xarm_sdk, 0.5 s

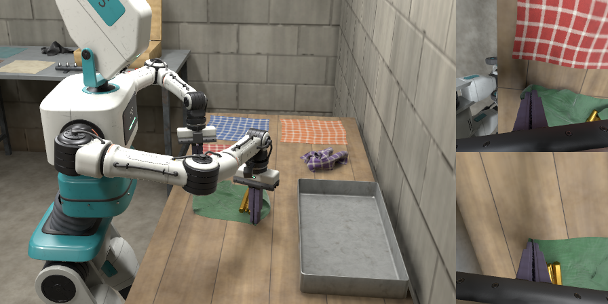R 503 -10 13, 0 0 -100, -89 46 0, 2. L 316 244 33, 3 -17 -99, 99 17 0, 2. Base. Camera 432 -1441 876, -1 91 -41, 100 1 0
right.set_servo_cartesian([503.2, -9.5, 13.3, -180.0, -0.1, -117.2])
right.set_gripper_position(14)
left.set_servo_cartesian([315.7, 244.4, 32.9, -179.9, 9.7, 99.7])
left.set_gripper_position(13)
base.move(0.0, 0.0, 0.0)

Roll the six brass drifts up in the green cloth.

right.set_servo_cartesian([519.2, -12.7, 21.2, -179.8, 0.0, -116.2])
right.set_gripper_position(21)
left.set_servo_cartesian([315.8, 244.4, 32.8, -179.9, 9.7, 99.6])
left.set_gripper_position(20)
base.move(-0.1, 0.0, 0.0)
